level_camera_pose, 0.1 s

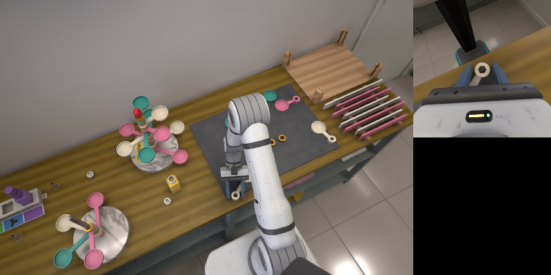R 65 1166 371, 4 71 -70, -100 0 -6, 48. Base. Camera 1193, -4 87 48, 100 5 0
R516791343504571430400500494048 B500500500

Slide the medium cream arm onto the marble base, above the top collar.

R516792343504571430400500494029
